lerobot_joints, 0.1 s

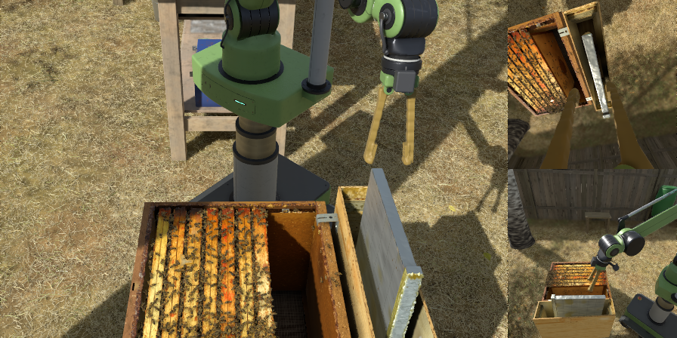R joints -65 20 110 -7 75 23, 406 685 1076, 21 19 -96, -68 74 -1, 54. Torso joints 189. Camera 1196 1056 1733, -57 -51 -64, -68 73 2
{"j1.pos": -64.7, "j2.pos": 20.3, "j3.pos": 110.2, "j4.pos": -7.4, "j5.pos": 74.7, "j6.pos": 23.1, "grip.pos": 56, "t1.pos": 189.1}

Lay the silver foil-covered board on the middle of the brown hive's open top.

{"j1.pos": -64.8, "j2.pos": 23.9, "j3.pos": 112.1, "j4.pos": -7.2, "j5.pos": 73.3, "j6.pos": 21.2, "grip.pos": 56, "t1.pos": 189.1}
